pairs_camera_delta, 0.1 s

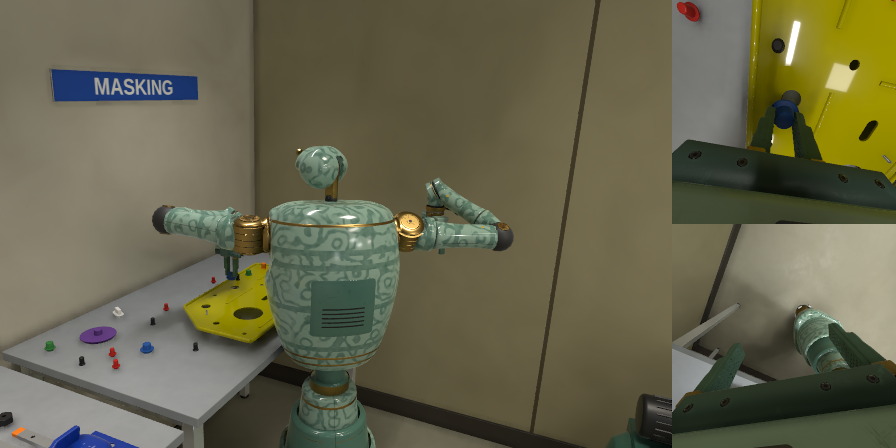R 355 82 1880, -3 97 25, 37 24 -90, 110. L -395 184 1932, -3 97 26, 91 13 -39, 23. Base. Camera 794, 3 -97 -26

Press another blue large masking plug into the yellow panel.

R: position x=+0 y=+0 z=+0 rotation rx=+0.0 ry=-0.1 rz=+0.1 | L: position x=+8 y=+0 z=-4 rotation rx=-0.1 ry=+0.1 rz=-0.2 grip=-9 | base forward=+0 left=+0 turn_left=+0.0
